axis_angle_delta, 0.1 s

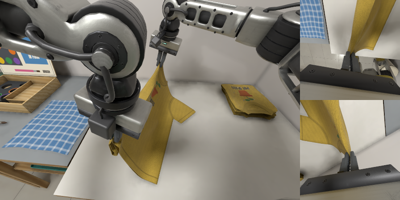R 599 -165 989, 23 11 -97, 50 84 22, 4. L 276 30 990, 11 19 -98, -51 -83 -22, 4. Base. Head -12 43. Camera 121 -18 1229, 72 -15 -68, -21 -98 0

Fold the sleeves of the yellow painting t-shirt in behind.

right position: 0.0 -1.6 2.9; rotation: 0.43 -0.25 -0.87 6.3; gripper: 0.4
left position: 2.1 1.3 2.9; rotation: 0.43 -0.25 -0.87 6.3; gripper: 0.4
base: 0.0 0.0 0.0
